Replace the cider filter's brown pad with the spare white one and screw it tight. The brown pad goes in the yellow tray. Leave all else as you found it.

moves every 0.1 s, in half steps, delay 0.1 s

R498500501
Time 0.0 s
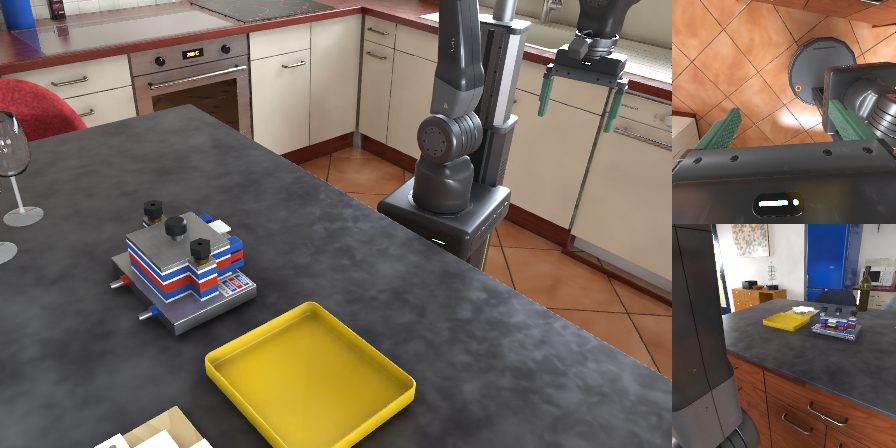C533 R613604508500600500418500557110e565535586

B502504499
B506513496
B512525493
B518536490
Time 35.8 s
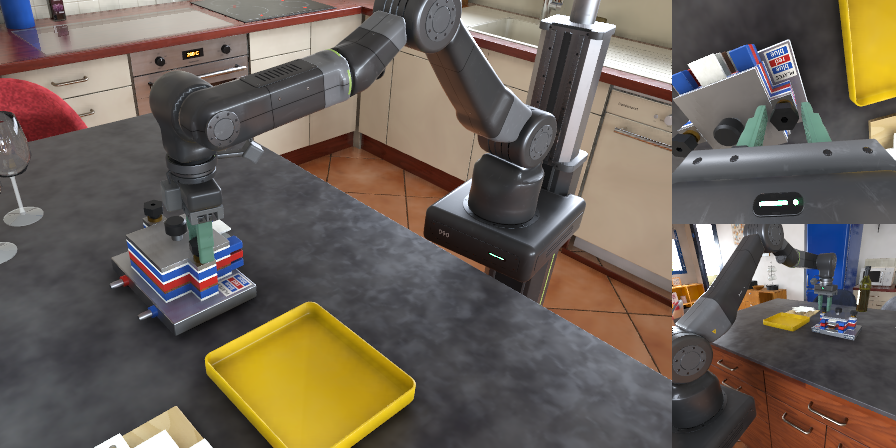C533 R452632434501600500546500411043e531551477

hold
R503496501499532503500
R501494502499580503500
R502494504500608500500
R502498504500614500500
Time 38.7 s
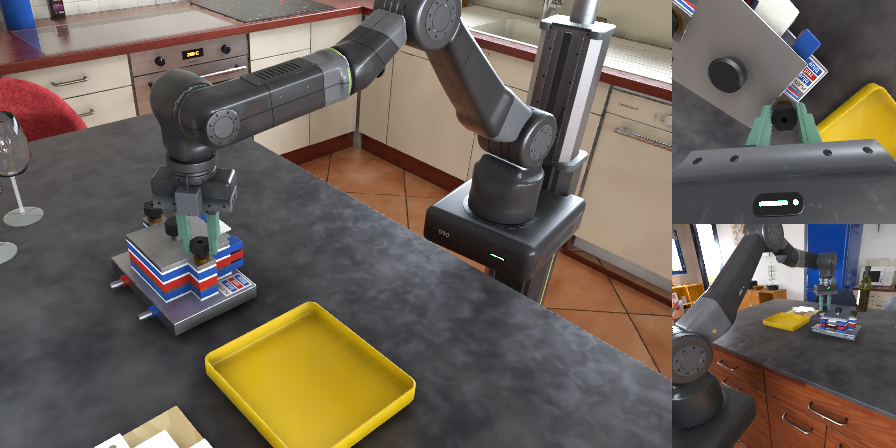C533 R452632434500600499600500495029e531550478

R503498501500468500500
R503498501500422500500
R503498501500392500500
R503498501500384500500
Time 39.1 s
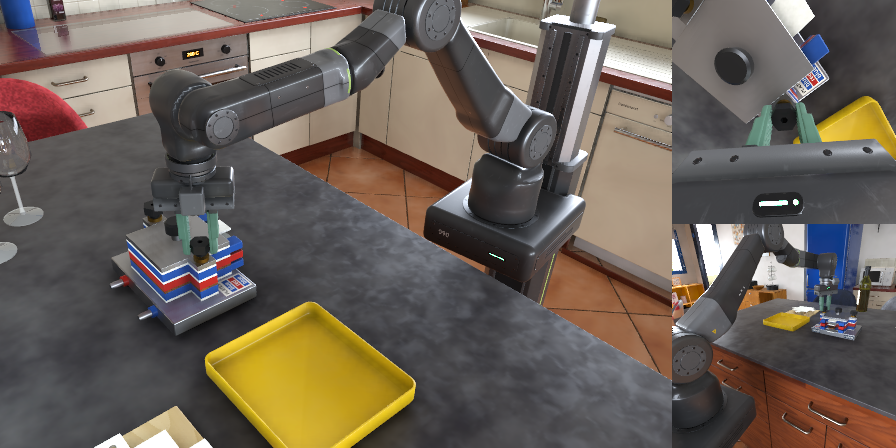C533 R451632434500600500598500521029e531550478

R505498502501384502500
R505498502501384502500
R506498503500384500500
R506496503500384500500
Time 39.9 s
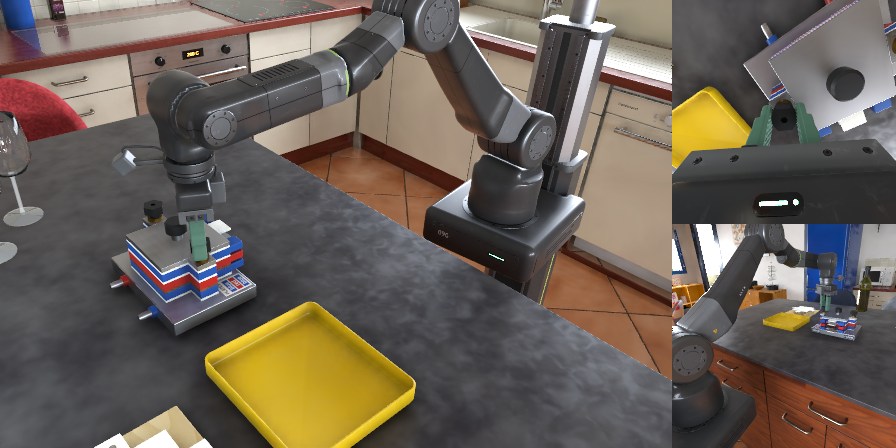C533 R451632434500600500462500593029e531551477

R507496508500384500500
R507496508500384500500
R505496509500384500500
R505496509500384500500
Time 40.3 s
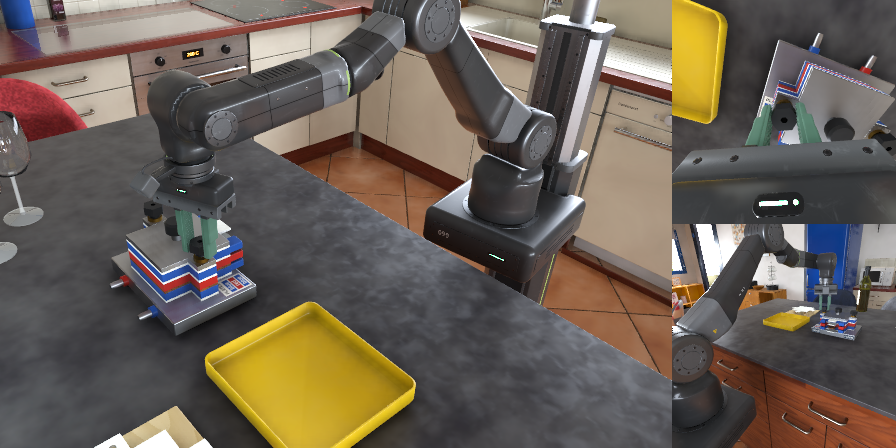C533 R451632433500600500405500531029e531551477

R503496510500384500500
R503494510500384500500
R503494510501384502500
R500494509501384502500
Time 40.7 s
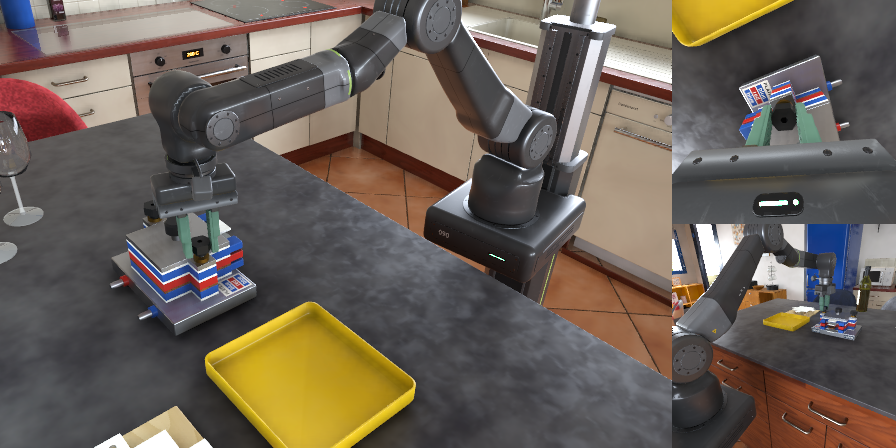C533 R452632433500600500415500447029e531550477

R500494509500384500500
R499494507500384500500
R499494507500384500500
R498494505500384500500
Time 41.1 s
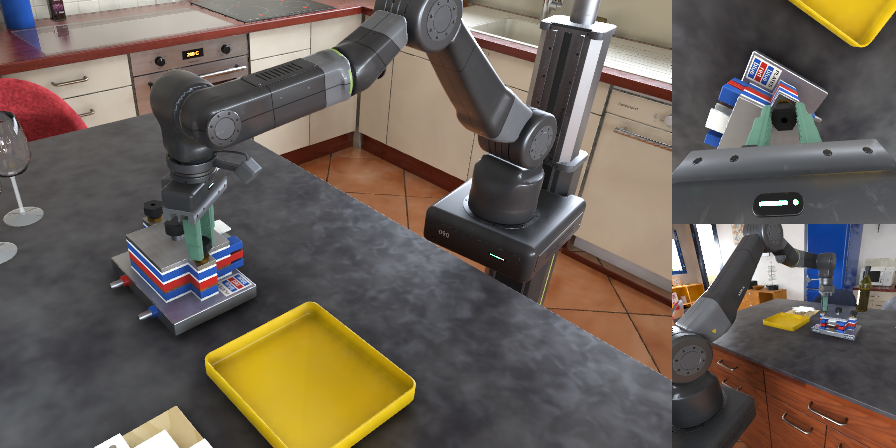C533 R452632434500600500486500401029e531550477

R498494505500414500500
R498494505498460501500
hold
hold
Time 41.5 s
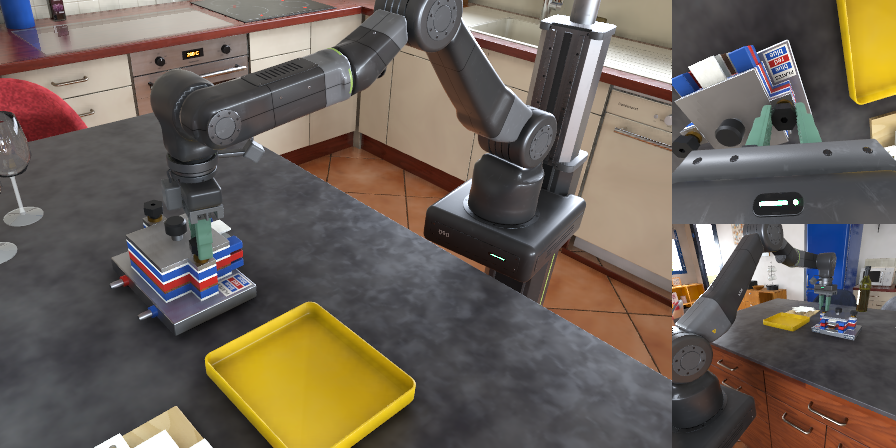C533 R452632434500600500545500411029e531550478

R501498502500500500500
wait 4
R503498501500500500500
hold
hold
hold
R503498501500500500514
hold
hold
hold
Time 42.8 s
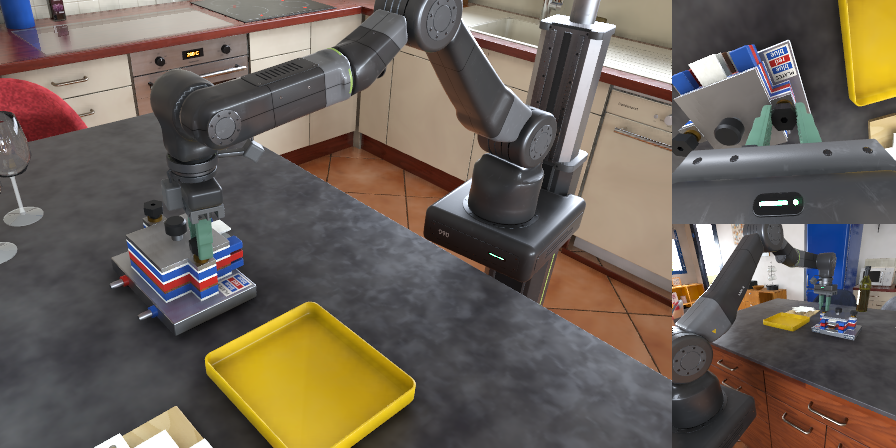C533 R452632434500600500546500411029e531550477

hold
hold
R501498502500516500500
R499496503500560500500
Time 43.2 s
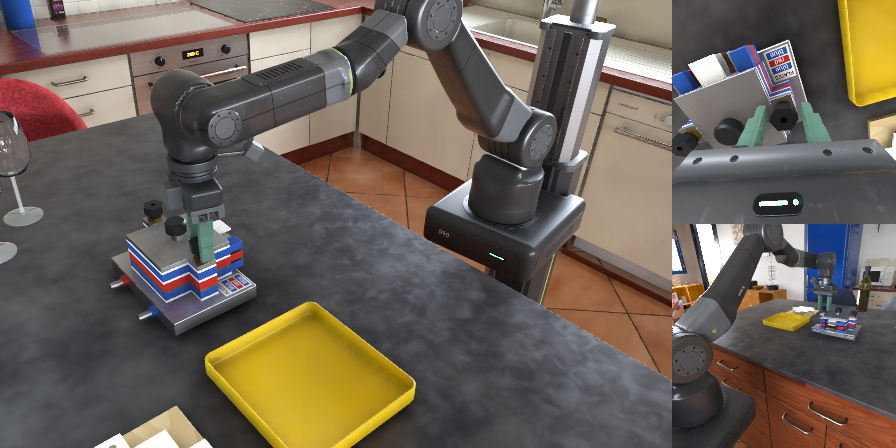C533 R452632434500600500546500411043e531550477

R499494503500598500500
R502496504500614500500
R502498504501616502500
R503498501501616502500
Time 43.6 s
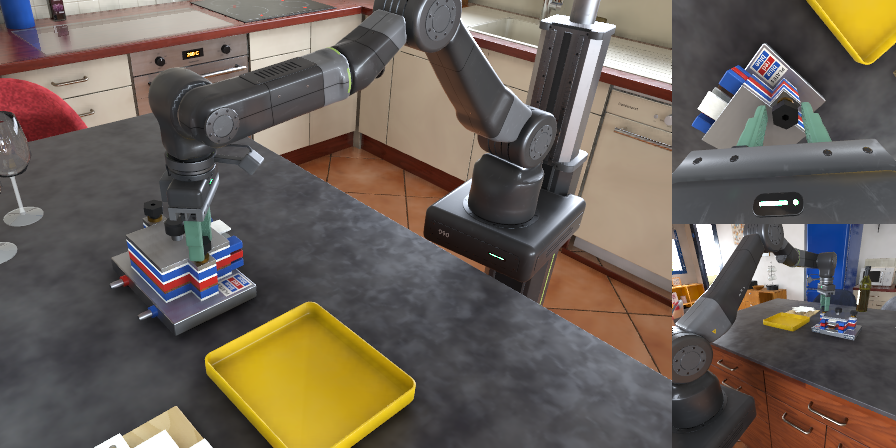C533 R452631434500600500486500401043e531550478

R502498499500616500500
R503498501500616500500
R503500501500616500500
R503498501500616500500
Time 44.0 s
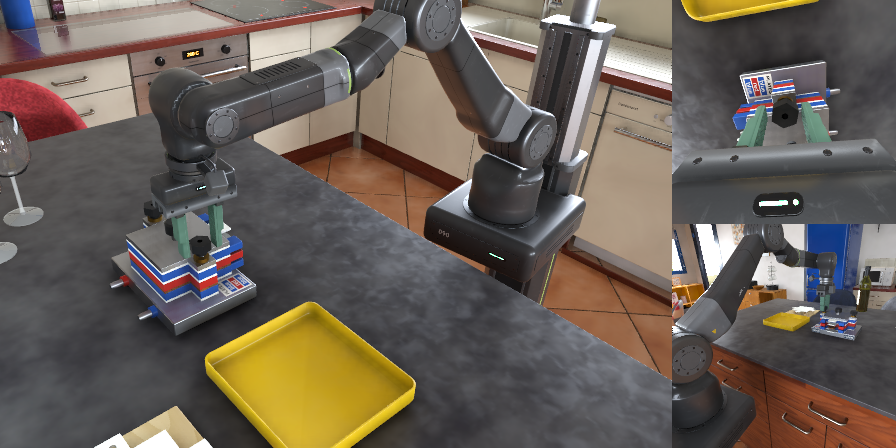C533 R452631434500600500415500447043e531550478

R503498501500616500500
R503500501500616500500
R503500501500616500500
R503498501500618500500
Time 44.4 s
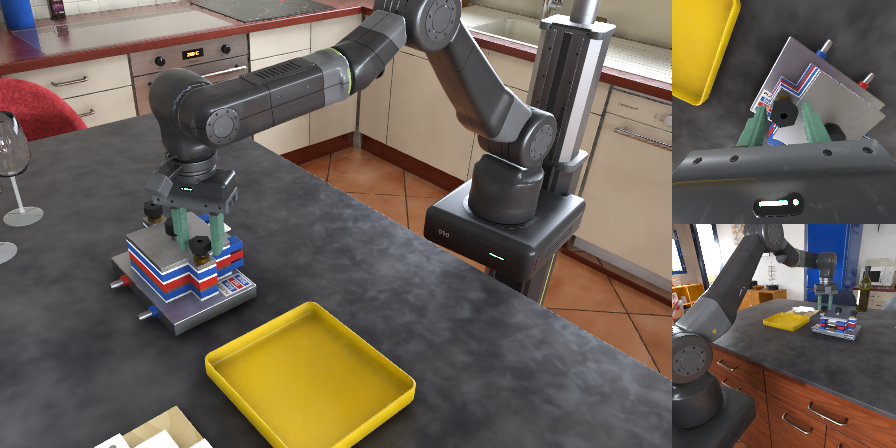C533 R452631434500600500405500531043e531551478

R501498502500618500500
R501498502500616500500
R503498501500616500500
R503498501500616500500
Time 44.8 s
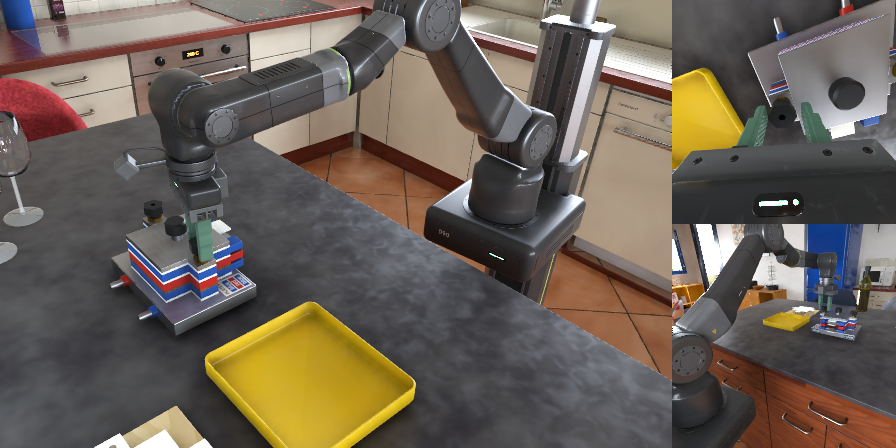C533 R452631434501600500463500593043e531551478

R503498501500616500500
R503500501500616500500
R503500501500616500500
R503498501501616502500
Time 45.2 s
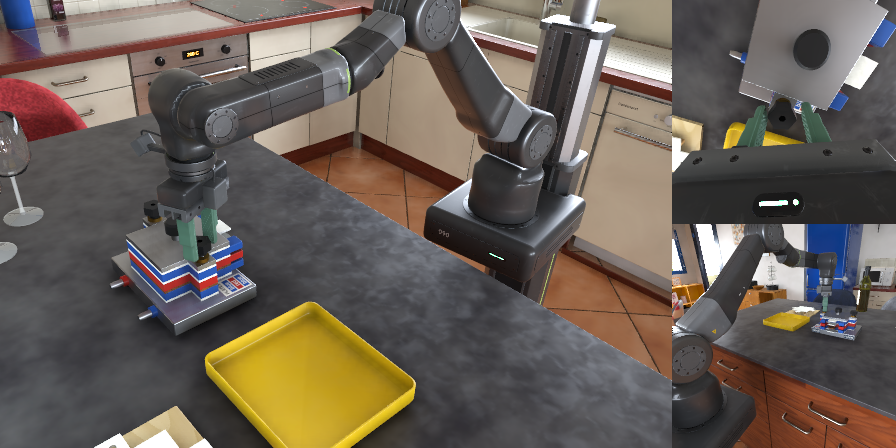C533 R452632434501600500547500588043e531551478

R503498501501616502500
R503498501498616501500
R501498502498602501460
R501498502500558500460
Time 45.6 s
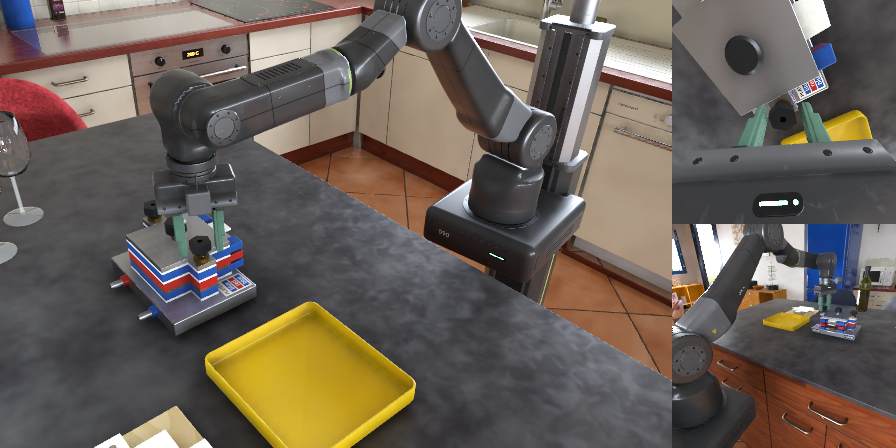C533 R452632434500600500598500521043e531550478

R503500501500520500460
hold
R503498501500500500490
R503498501500498500490
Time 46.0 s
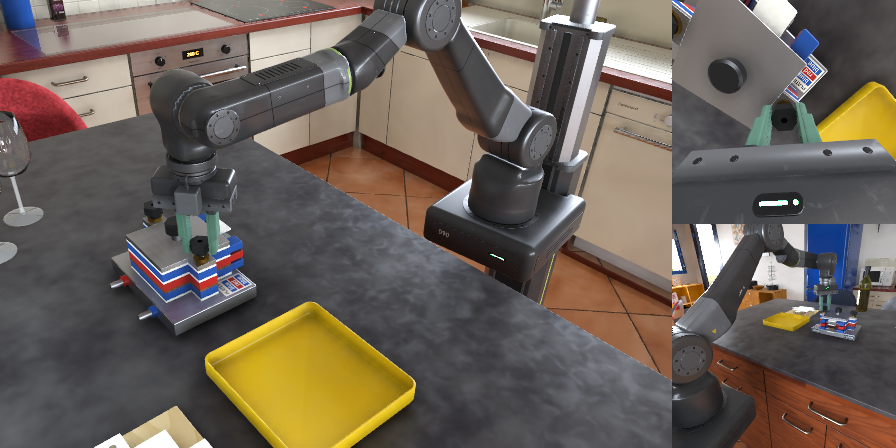C533 R452632434500600500600500494029e531550478

R503498501500484500490
R503498501500442500500
R503496501500402500500
R503496501500386500500
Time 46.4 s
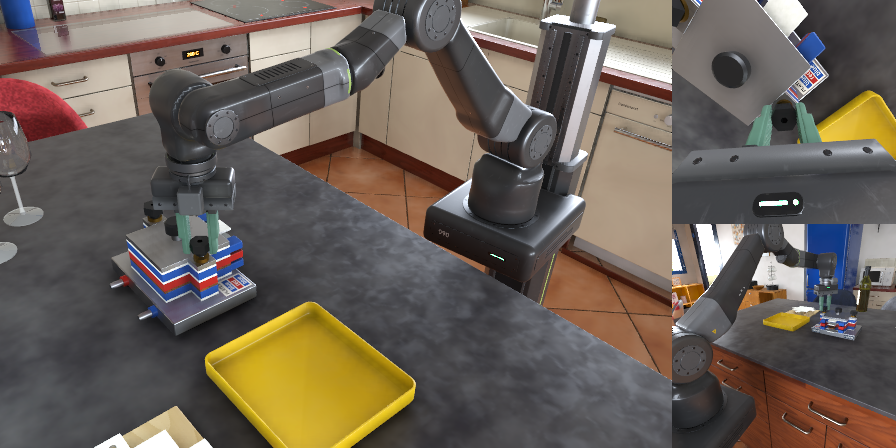C533 R452632434500600500599500513029e531550478

R505496502500384500500
R505496502500384500500
R506496503500384500500
R506496503500384500500
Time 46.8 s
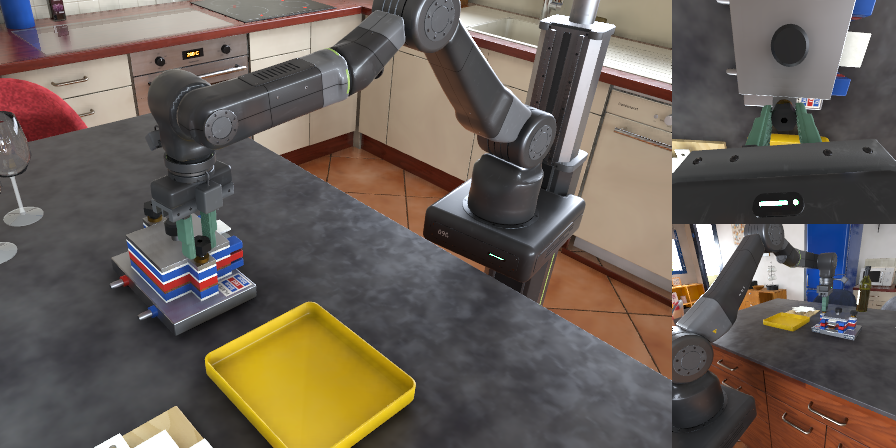C533 R451632434500600500555500584029e531550478

R506496503500382500500
R507496505500382500500
R507496505500384500500
R508494507500384500500
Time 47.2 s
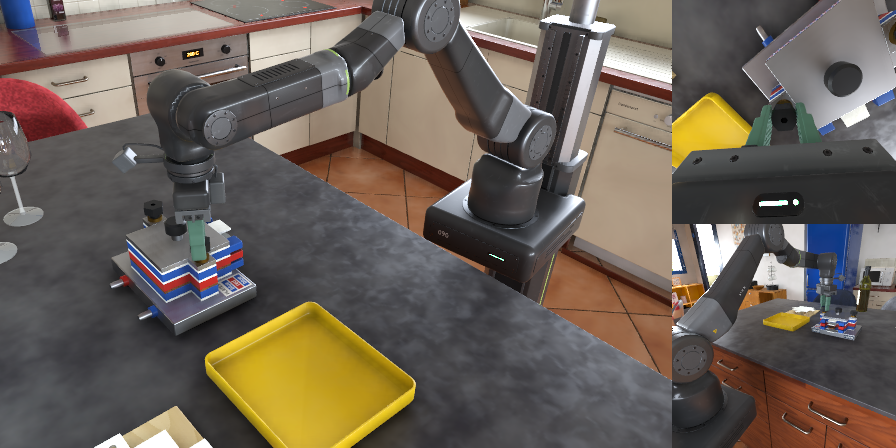C533 R451632434500600500471500596029e531551477

R508494507500384500500
R507494508500384500500
R507494508500382500500
R505494509500382500500
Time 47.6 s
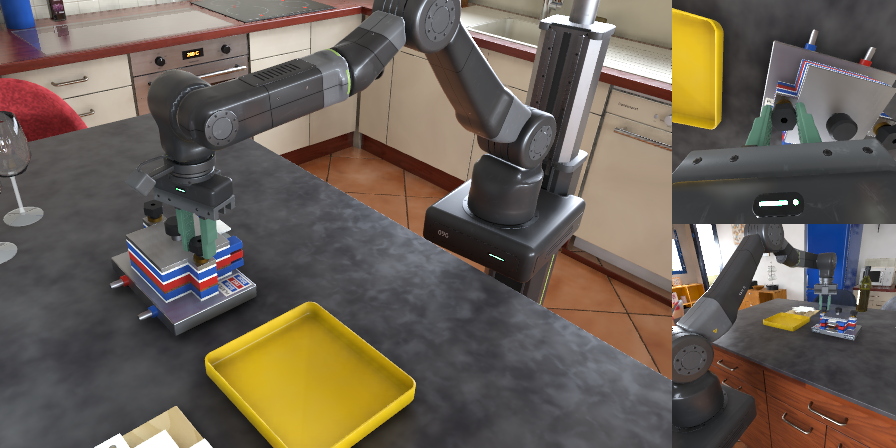C533 R451632433500600500408500539029e531550477

R505494509500384500500
R503494510501384502500
R503494510501384502500
R500494509501384502500
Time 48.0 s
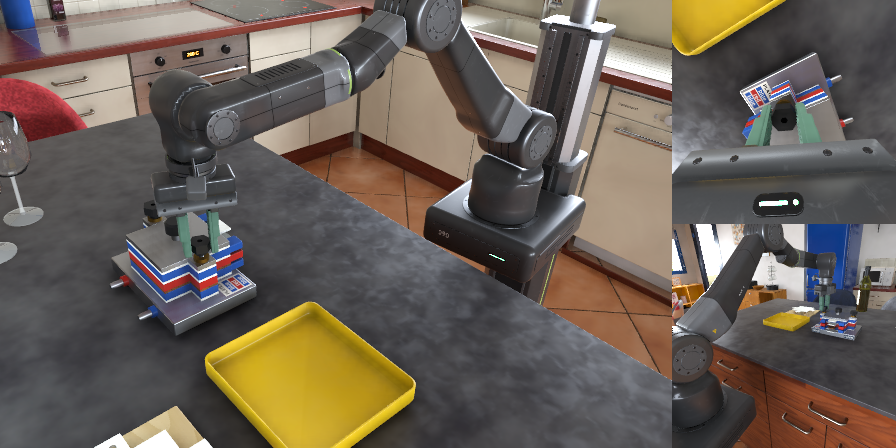C533 R452632433500600500411500454029e531550478

R500492509501384502500
R500492509501384502500
R499492507501384502500
R499492507501384502500
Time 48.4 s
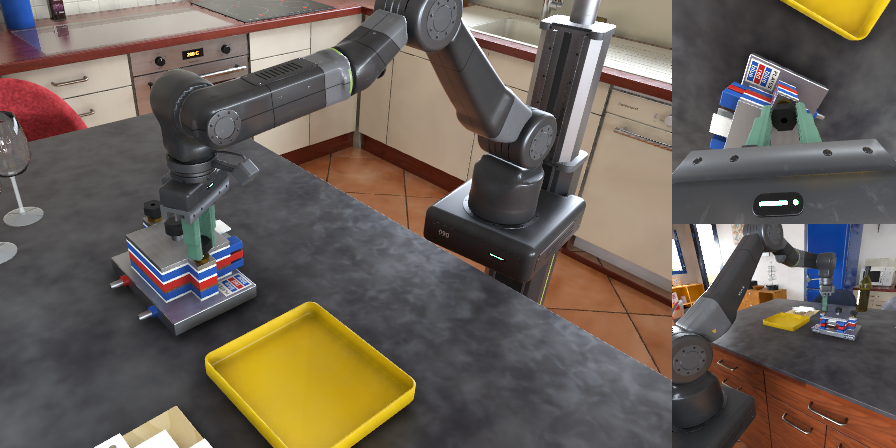C533 R452632434500600500478500403029e531550478

R498492505501398502500
R498492505501442502500
hold
R499492503500498500500
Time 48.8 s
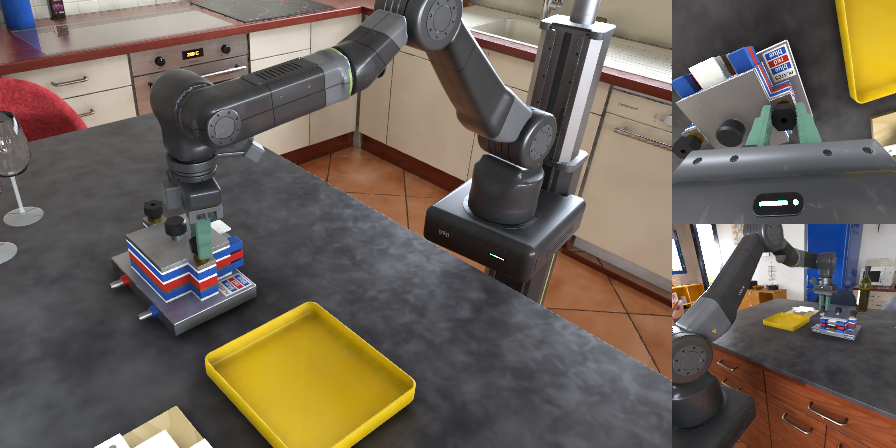C533 R452632434500600500544500410029e531550478

hold
R499492503499500503500
hold
hold
R503498501500500500500
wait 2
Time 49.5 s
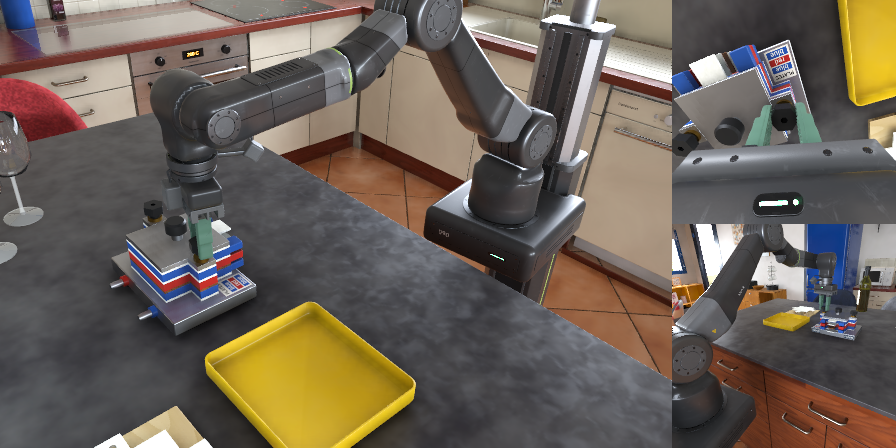C533 R452632434500600500546500411029e531550478

hold
R501498502500500500514
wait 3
R503498501
hold
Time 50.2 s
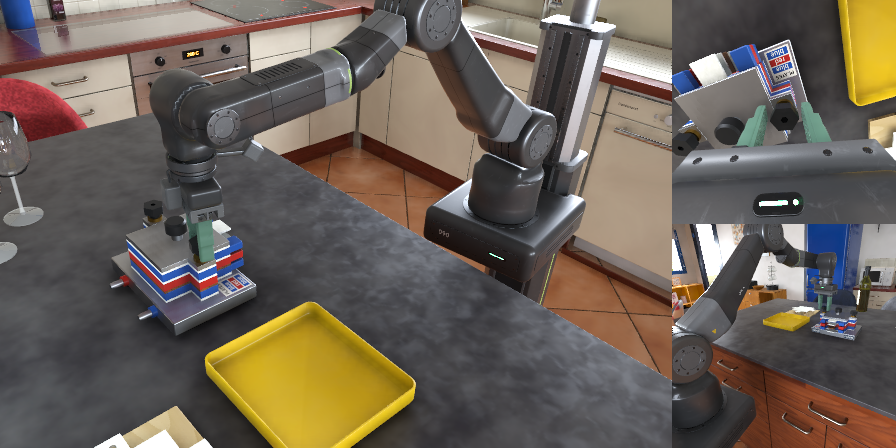C533 R452632434500600500546500411043e531550477

R503498501500508500500
R501496502499540503500
R499494503499574503500
R501496502500590500500
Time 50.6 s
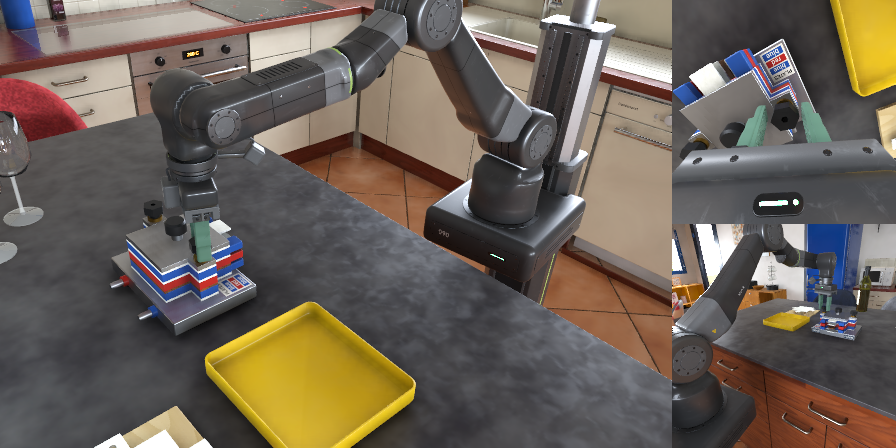C533 R452631434500600500527500404043e531550478

R501500502500592500500
R501500502500592500500
R503498501500586500460
R503500501500556500460
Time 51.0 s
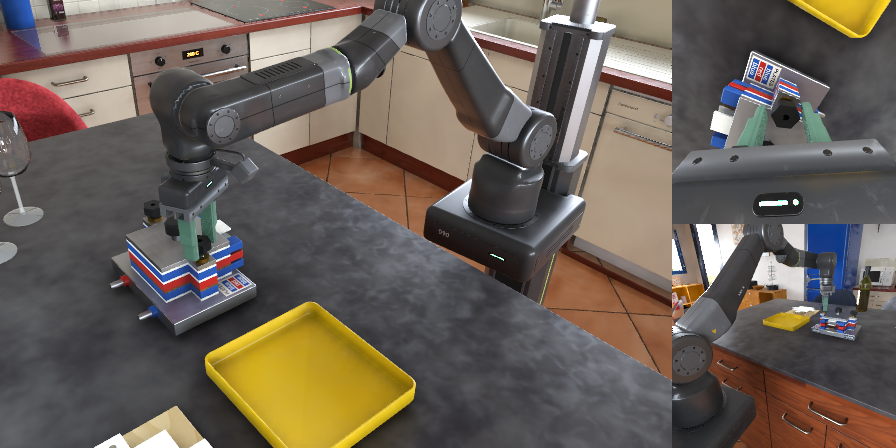C533 R452631434500600500460500408043e531550478

R503500501500520500460
hold
R503498501500500500461
hold
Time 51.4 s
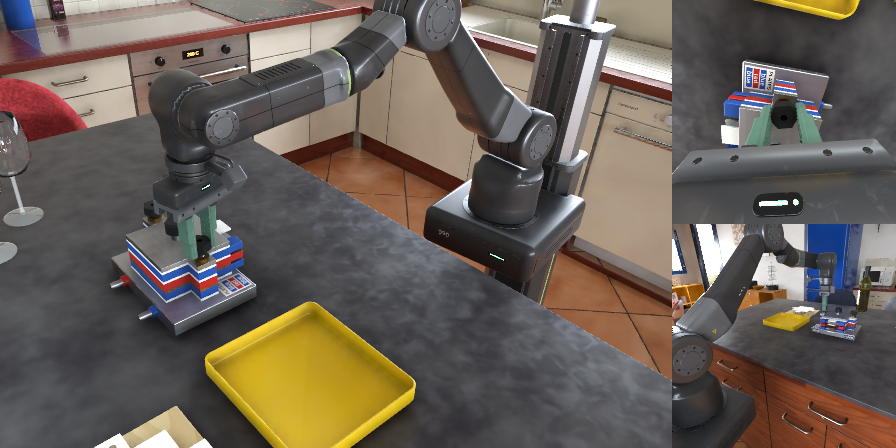C533 R451632434500600500445500416029e531551477

R505498504500492500500
R505496504500460500500
R505496504500426500500
R505494504500410500500
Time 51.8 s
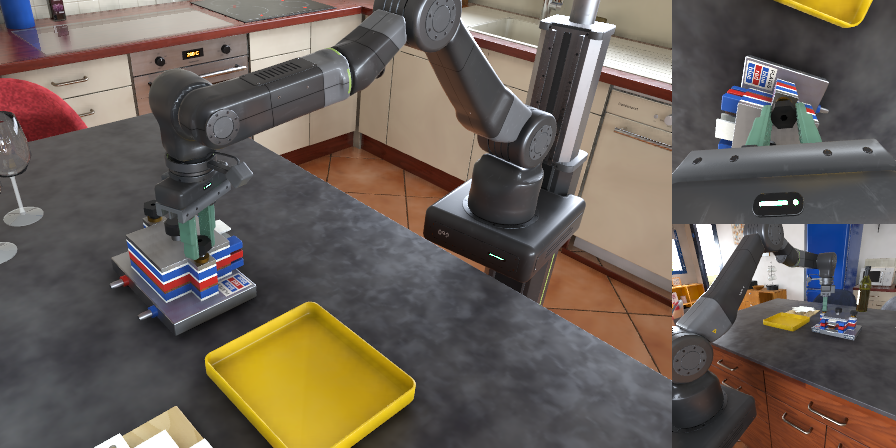C533 R451632434500600500462500407029e531550478

R505494504500406500500
R505492504500404500500
R505494504502412499500
R505496504503444501500
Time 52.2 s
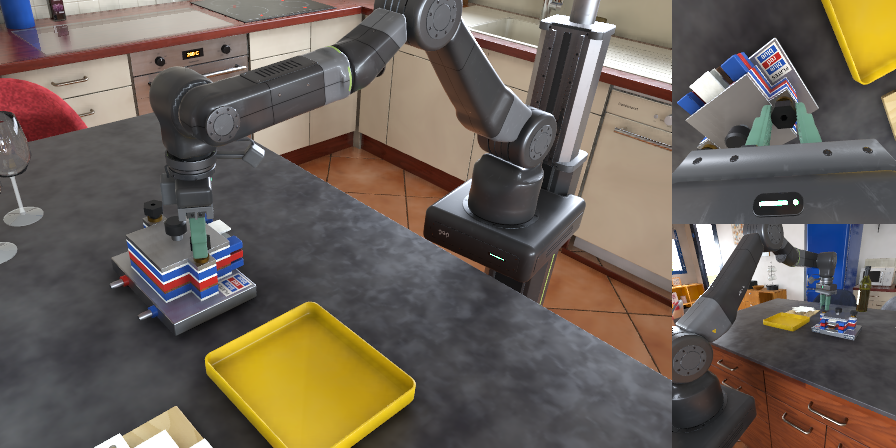C533 R451631434500600499530499405029e531550478

hold
hold
hold
R508474507
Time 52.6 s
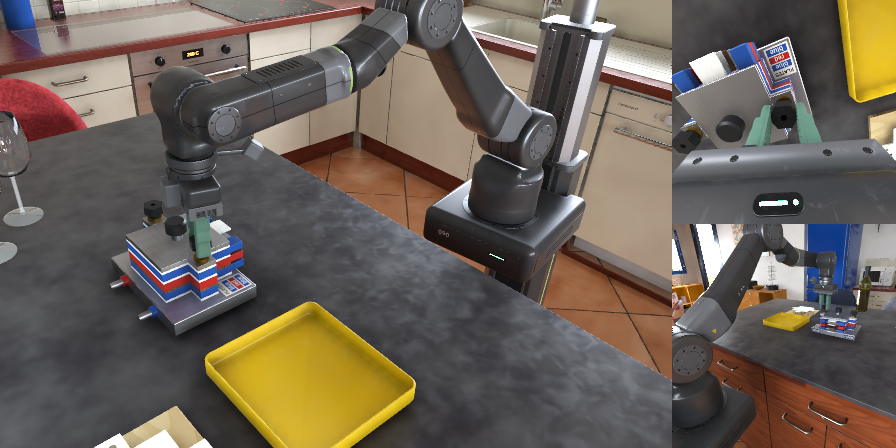C533 R452631434499600500545500411029e532550478

R516454509
R544460517
R570482528
R583494534
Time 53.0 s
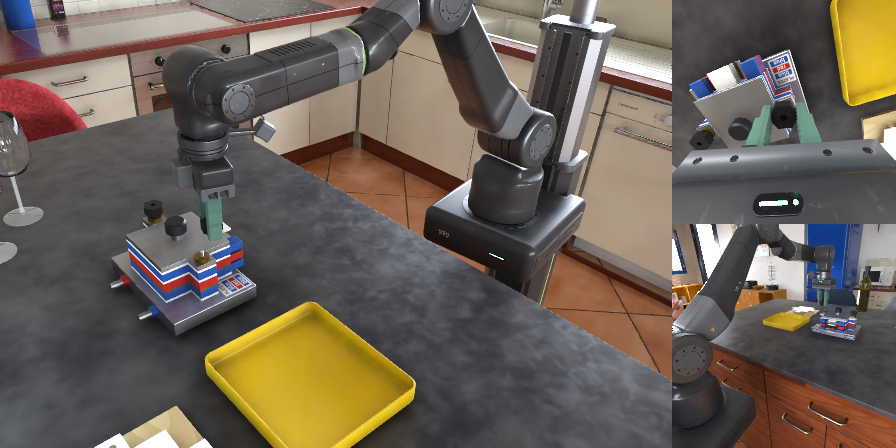C533 R458624437499600500545500411029e535544480

R584498536
R583500534
R583500534
R583502534
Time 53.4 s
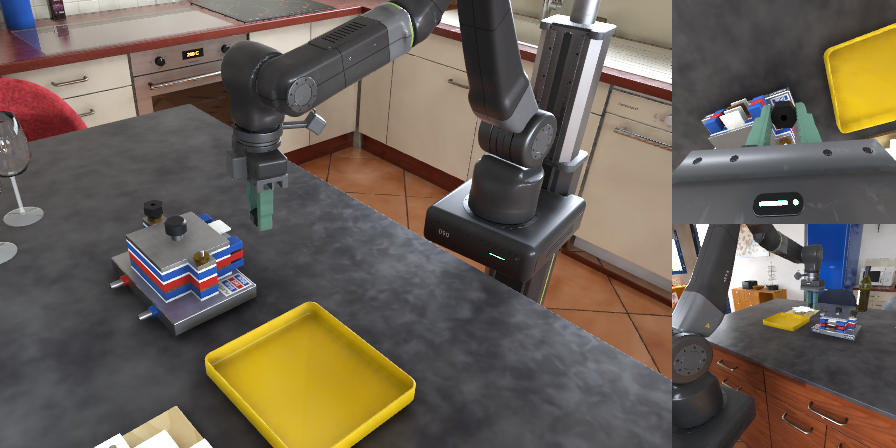C533 R476624444499600500545500411029e548532488

R580508534
R566532530
R548558521
R526576511
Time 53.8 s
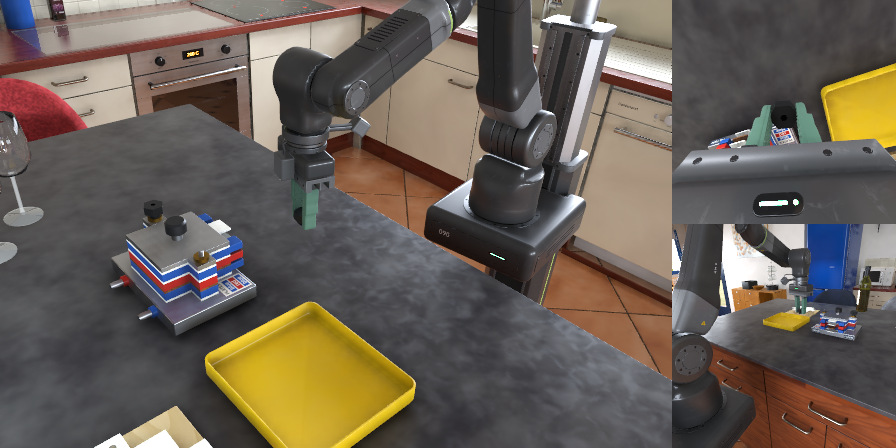C533 R491629451499600500545500411029e559524494

R510582506
R504586503
R501584502
R501566502
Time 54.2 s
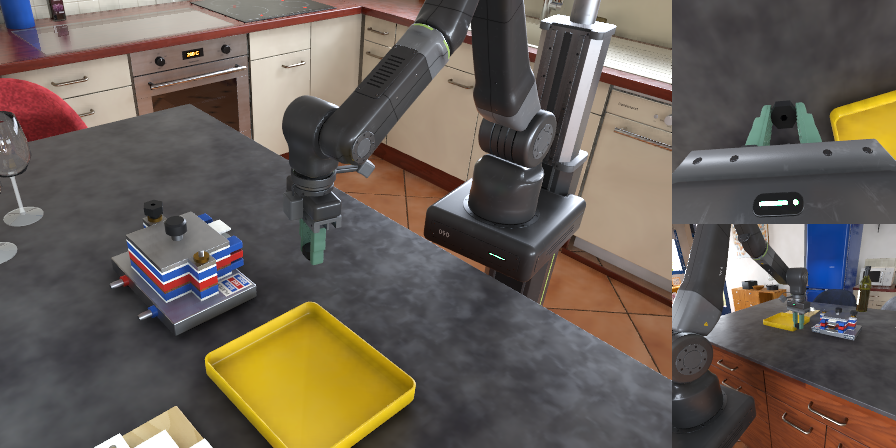C533 R493648452500600500545501411029e555528489

R501546502
R503530501
R503520501500500500516
R501508502
